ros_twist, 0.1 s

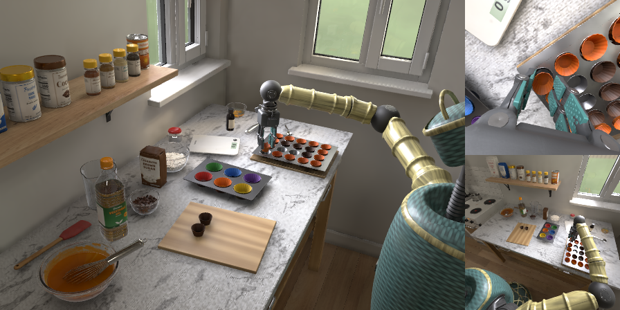R 821 -350 80, 0 1 -100, -63 -77 -1, 35. Base. Camera 18 1096 913, 49 -73 -48, -82 -57 4

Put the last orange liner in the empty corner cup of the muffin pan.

twist: {linear: {x: 0.000, y: 0.002, z: -0.037}, angular: {x: 0.00, y: 0.00, z: 0.00}}
gripper: {position: 0.033}
cmd_vel: {linear: {x: 0.000, y: 0.000}, angular: {z: 0.00}}
